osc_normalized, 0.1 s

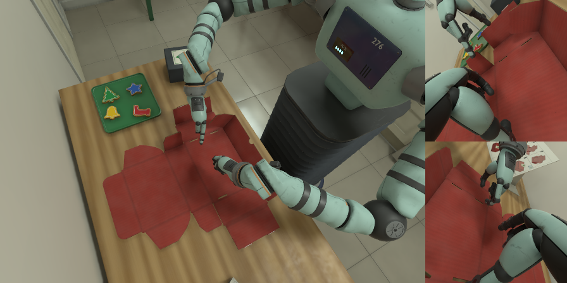R 504 -83 105, 2 5 -100, 38 92 6, 63, tips 16 -13 102, 13 89 104, 5 36 62. L 495 72 66, 4 -4 -100, -36 93 -5, 28, tips 13 -11 91, 13 -67 92, 5 -36 62. Base. Camera 680 285 759, -25 -41 -87, -89 44 5

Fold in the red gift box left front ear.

[0.003, 0.119, -0.040, -0.022, 0.003, 0.014, -0.52, -0.008, 0.000, -0.003, 0.000, 0.000, 0.000, 0.000, 0.000, 0.000, -0.127, 0.093, 0.023, -0.101, -0.056, 0.107, 0.34, 0.000, 0.000, 0.000, 0.000, 0.014, 0.002, 0.000, 0.000, 0.000, 0.000, 0.000, 0.000]
